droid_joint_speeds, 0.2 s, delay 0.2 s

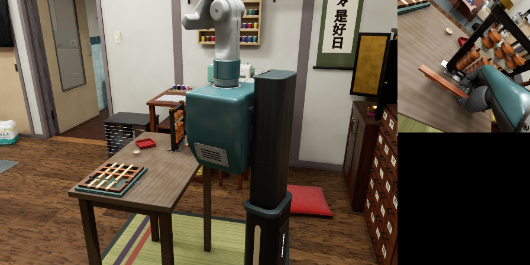R joints 40 81 -57 82 102 -37 -28, 516 -481 830, 1 0 -100, 96 29 1, 8, tips 15 36 125, 24 59 125, 6 59 125, -10 41 56, -22 42 51. Torso joints 665. Base. Camera -408 782 1440, 54 -76 -35, -82 -57 -2

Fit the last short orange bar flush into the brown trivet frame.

[-0.04, 0.37, 0.00, 0.96, -1.68, 0.34, 2.04, 1.00, 0.000, 0.000, 0.000, 0.000, 0.000, 0.000, 0.000, 0.000, 0.000, 0.000, 0.000, 0.000, 0.000, 0.000, 0.000, -0.001, 0.000, 0.000, 0.00]
